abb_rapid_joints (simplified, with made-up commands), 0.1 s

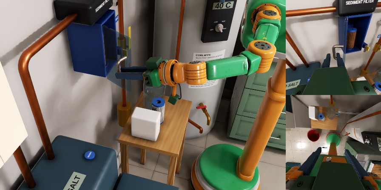R joints 152 3 -95 78 -29 101 -102, 229 20 1212, 0 0 -100, 0 -100 0, 80. L joints 90 89 -90 55 154 -47 -72, 466 499 1118, 93 -16 -32, -17 -99 0, 20. Torso joints 834. Camera 217 1123 1593, 22 -74 -64, -96 -30 1
T_ROB_R: MoveAbsJ [151.7,3.3,-95.0,78.3,-29.0,100.6,-101.6], v10, fine, tool0;
T_ROB_R: g_MoveTo 80.0;
T_ROB_L: MoveAbsJ [89.7,89.2,-89.6,54.9,154.3,-47.0,-72.3], v10, fine, tool0;
T_ROB_L: g_MoveTo 19.6;
Set_torso [834.1];

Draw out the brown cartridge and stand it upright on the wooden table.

T_ROB_R: MoveAbsJ [151.7,3.2,-95.0,78.3,-29.0,100.6,-101.6], v20, fine, tool0;
T_ROB_L: MoveAbsJ [88.7,98.3,-88.3,63.6,153.5,-47.5,-71.4], v400, fine, tool0;
